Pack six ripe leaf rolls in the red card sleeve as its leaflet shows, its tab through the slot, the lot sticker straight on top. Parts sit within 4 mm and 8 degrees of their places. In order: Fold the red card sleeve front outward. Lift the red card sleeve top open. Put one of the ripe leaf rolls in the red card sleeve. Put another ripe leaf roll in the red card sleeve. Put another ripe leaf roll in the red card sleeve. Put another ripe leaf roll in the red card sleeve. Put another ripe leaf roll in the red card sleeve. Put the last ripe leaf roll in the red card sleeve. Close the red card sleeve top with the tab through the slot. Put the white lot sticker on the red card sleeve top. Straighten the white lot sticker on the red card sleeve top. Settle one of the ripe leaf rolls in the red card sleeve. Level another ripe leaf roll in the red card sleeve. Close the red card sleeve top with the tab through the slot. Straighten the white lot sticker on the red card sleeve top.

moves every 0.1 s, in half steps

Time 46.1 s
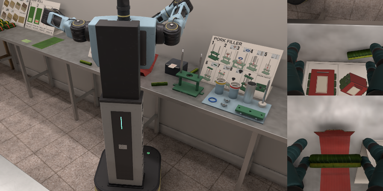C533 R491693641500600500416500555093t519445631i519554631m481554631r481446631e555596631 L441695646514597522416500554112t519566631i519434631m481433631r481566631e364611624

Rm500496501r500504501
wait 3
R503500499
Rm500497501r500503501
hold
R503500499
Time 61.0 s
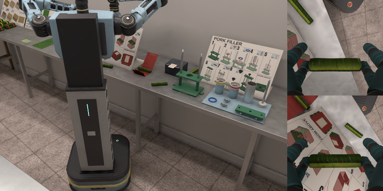C533 R451653672504600493405502470092t519446631i519554631m481554631r481446631e520589651 L395670669500600500417500444093t519555631i519446631m481446631r481554631e322597654

R430628426501492504500e442524559 Lm500503501
R432630426501492504500e430528563
R432630426501492503500m500497501 Lr500497500
R443608437501492503500
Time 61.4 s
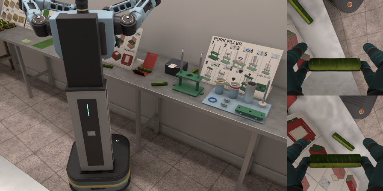C533 R440674661504600494406502465092t519446631i519554631m481554631r481446631e509592661 L395670669500600500417500444093t519555631i519446631m481446631r481554632e322597654

R464568456r500503501
R482530477 Lm500503500
hold
Lr500498500
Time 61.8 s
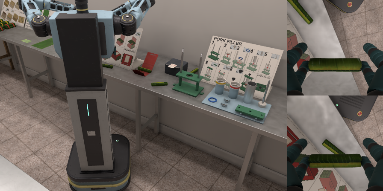C533 R435682656504600494407501463092t519446631i519554631m481554631r481446631e502595665 L394670669500600500417500444093t519555631i519446631m481446631r481554631e322597654

R501500498499500502500
Lm500502501
hold
Rm500497501 B500499499
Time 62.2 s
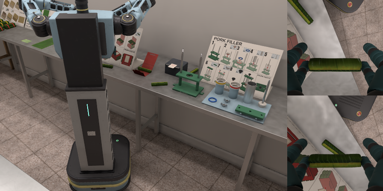C533 R435682656503600494407500463092t519446631i519554631m481554631r481446631e503596665 L394670669500600500417500444093t519555631i519446631m481446631r481554631e322597654

Rr500503500 Lr500498501 B497494491
L501498498m500502500 B492484477
B486472460
B480461446
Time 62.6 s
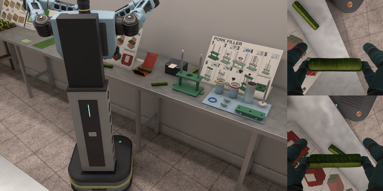C533 R444682652503600494405501469092t519446631i519554631m481555631r481446631e514596657 L404670668501600500414501449093t519555631i519446631m481446631r481555631e332597657

B476454436
Rm500497500r500502501 B474451430
B473450428
B474453432
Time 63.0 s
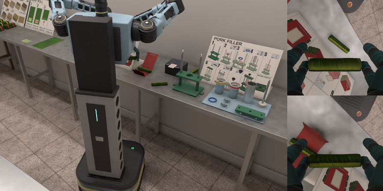C533 R479682635501600493401500488092t519446631i519554631m481554631r481445631e546596627 L443670658500600500406500467093t519555631i519446631m481445631r481555631e368597662

B478458440
B483466452
B488476467
Rm500498500 Lr500497500 B494489484
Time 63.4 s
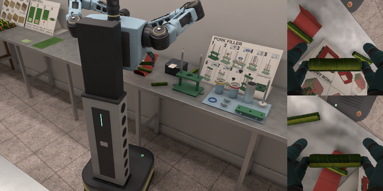C533 R501682618500600494400500502092t519446631i519554631m481554631r481445631e565596601 L469669646500600501402500481093t519555631i519446631m481445631r481555631e394597661

hold
hold
Rr500503500
hold
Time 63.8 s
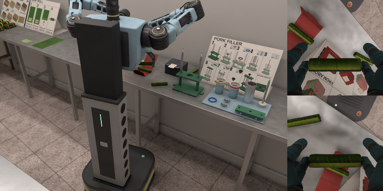C533 R500682619500600493400501503092t519446631i519554631m481555631r481445631e566596600 L468670647501600500402501482093t519555631i519446631m481445631r481554631e395597661

Rm500498501r500503500
hold
hold
hold
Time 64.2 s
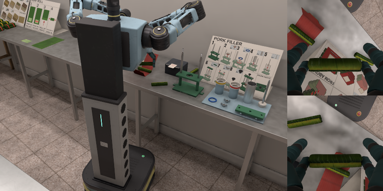C533 R501682618500600493400500503092t519446631i519554631m481555631r481446631e566596600 L469670646500600500402500482093t519555631i519446631m481445631r481554631e396597661

Lm500503500
hold
Rm500497500 Lm500503501
R495504509502508501500 L487498502500508500500
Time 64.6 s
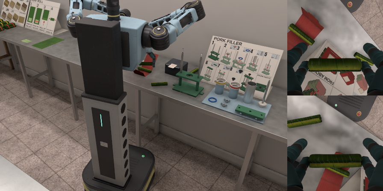C533 R501682618500600493400500503092t519446631i519554631m481555631r481446631e566596600 L469670646500600500402500482093t519555631i519446631m481445631r481555631e396597661

R484518541504526499500m500496500 L452498516500526500500
R474530571504544499500 L416500529500546500500m500504501
R464540593507556498500 L392500537500560500500
R460542600509562499500m500497501r500503501 L397500535500558500500
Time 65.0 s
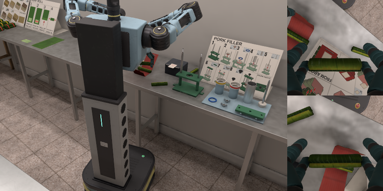C533 R498686627500600495402501522092t519446631i519554631m481554631r481445631e562598605 L458670650501600500400501502093t519555631i519446631m481445631r481555631e383599658

R459542602510562497500e440530554 L431500523
R465538590509556499500e445528545 L465500509501520503500
R480524559507538498500e461516529
R492512529e481506513 Lr500497501
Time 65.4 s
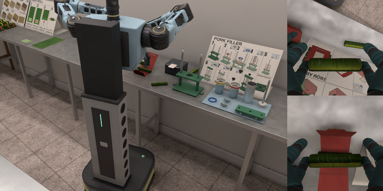C533 R492693642500600498414501551092t519446631i519554631m481555631r481445631e553603613 L449670653501600500402501519093t519555631i519446631m481445631r481555631e374602654

hold
Lm500503500
R499498497502500501500 Lr500497501
L501498498m500503500
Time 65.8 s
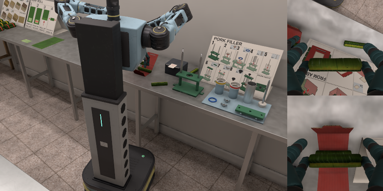C533 R491693644501600500416501554092t519446631i519554631m481555631r481445631e552603613 L449670653500600500402500519093t519555631i519446631m481446631r481555631e374602654

Le502494501
R501500498
R506520500494500506500
R516550503483500513500
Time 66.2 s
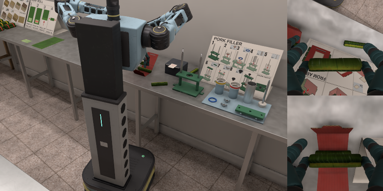C533 R491694644500600499416500554092t519446631i519554631m481555631r481445631e552603613 L450670653500600500402500519093t519555631i519446631m481446631r481555631e374601654

R518566504480500514500
R516568503483500513500
R508556501 Lr500496500
R504548499
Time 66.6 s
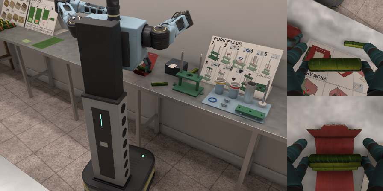C533 R494704644492599489416499554092t519446631i519554631m481555631r481445631e554613613 L450670654500600500402500519093t519555631i519446631m481446631r481555631e374601654

R503534499m500496501
R503522503t500498500i500502500m500498501r500501500
R502512501t500489500i500512500m500510501r500490501
R502506501t500489500m500512500r500488500
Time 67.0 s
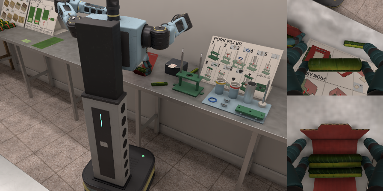C533 R494709645492599489416499554100t519442631i519558631m481557632r481443632e553616614 L450670653500600500402500519093t519555631i519446631m481445631r481554631e374601654

Rt500492500 Lm500503501
Rr500496499
Lr500497501
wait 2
Rm500499500
hold
R503500497
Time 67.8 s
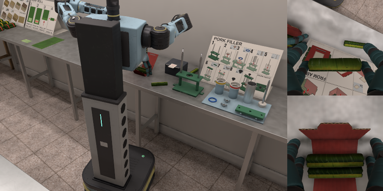C533 R494710645492599489416499554112t519434631i519566631m481566631r481434631e553616614 L450670653500600500402500519093t519555631i519446631m481445631r481554631e374601654

hold
hold
hold
R501472498e503480499 Le502500501
R505444497500502500500 L508502496500502500500r500498500
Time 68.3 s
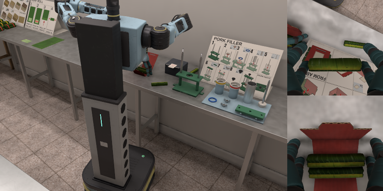C533 R494709645492599489416499554112t519434631i519566631m481566631r481434631e554616614 L450670653500600500402500519093t519555631i519446631m481445631r481554631e374601654

R529424495501514498500 L541520486500510500500
R559420493502530494500 L580542474500520500500
R597428488503550492500 L613560464500528500500e636510552
R627438486503564491500e579448423 L630568459500532500500e651516547
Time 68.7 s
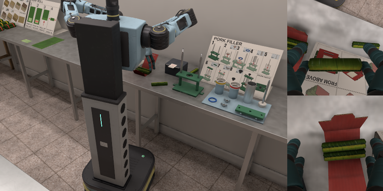C533 R502697644493599491424500564112t519434631i519566631m481566631r481434631e561607608 L459675651500600500404500527093t519555631i519446631m481446631r481555631e386602660

R642446485504572489500e579452411 L632570458500534500500m500503500r500497501e655526535
R647448484504576487500e573460404 L630570458501534498500e651536522
R649450485504578487500e569478401 L629570457501534498500e648544506
R651454485504578487500e564498397 L622568459501532496500e637546496
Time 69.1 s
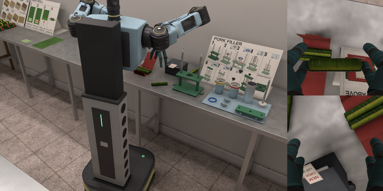C533 R525688642496600497456501590112t519434631i519566631m481566631r481434631e574601593 L480687645498600500411499545093t519555631i519446631m481446631r481555631e412606664

R652460488503580486500 L589548469501524496500
R652468492503580484500e543518415
R653480497501582484500e531522434 L517508493
R651494503499582483500e523526451 Lr500496500
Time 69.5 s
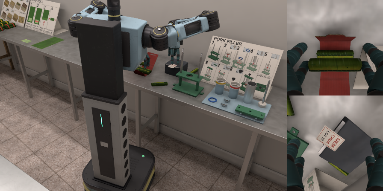C533 R550683641502600499499501600112t519434631i519566631m481566631r481434631e582603577 L492693641499600500416499554093t519555631i519446631m481446631r481555631e424611663

R649514510497582484500e511522480
R647534520497582484500
R645552528495580484500e495534526
R634560528495574484500 Lm500503501
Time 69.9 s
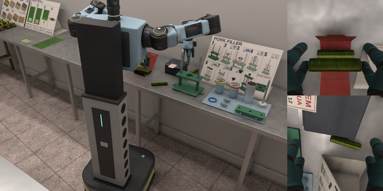C533 R574687644508600495543501590112t519434631i519566631m481566631r481434631e583607576 L492693641500600500416500554093t519555631i519446631m481445631r481554631e424611663

R595546519496554488500 Lr500497501
R552526509
Lm500503501
hold
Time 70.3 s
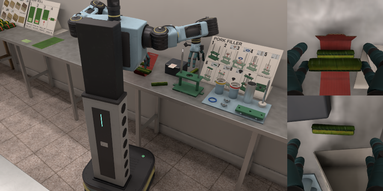C533 R587693646511599490563501578112t519434631i519566631m481566631r481434631e582611580 L492693641500600500416500554093t519555631i519446631m481445631r481554631e424611663

hold
hold
hold
hold
R496498501 L496498501
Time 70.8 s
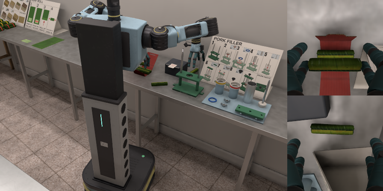C533 R587693646511599490563500577112t519434631i519566631m481566631r481434631e582611580 L492693641500600500416500554093t519555631i519446631m481445631r481554631e424611663

hold
hold
hold
hold
L494530494
